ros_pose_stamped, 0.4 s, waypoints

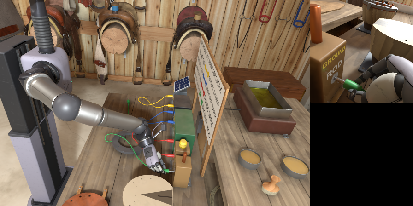R 613 -321 63, 59 0 -81, 0 -100 0, 4, tips 13 28 104, 13 51 105, 6 38 54, -8 36 47. Base. Camera 564 -913 759, -1 84 -54, 100 6 7
pose: {position: {x: 0.6128, y: -0.3206, z: 0.0628}, orientation: {x: 0.951, y: 0.002, z: 0.310, w: 0.000}}
gripper: {position: 0.0040}
thumb: {thumb_x: 0.0133, thumb_y: 0.0278, thumb_z: 0.1042}
index: {index_x: 0.0130, index_y: 0.0509, index_z: 0.1054}
middle: {middle_x: 0.0057, middle_y: 0.0379, middle_z: 0.0538}
ring: {ring_x: -0.0084, ring_y: 0.0355, ring_z: 0.0474}
base: {forward: 0.0000, left: 0.0000, turn_left: 0.000}

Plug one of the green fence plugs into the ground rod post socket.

pose: {position: {x: 0.6123, y: -0.3205, z: 0.0623}, orientation: {x: 0.892, y: 0.002, z: 0.451, w: 0.001}}
gripper: {position: 0.0000}
thumb: {thumb_x: 0.0140, thumb_y: 0.0343, thumb_z: 0.1023}
index: {index_x: 0.0135, index_y: 0.0438, index_z: 0.1034}
middle: {middle_x: 0.0056, middle_y: 0.0377, middle_z: 0.0534}
ring: {ring_x: -0.0084, ring_y: 0.0355, ring_z: 0.0475}
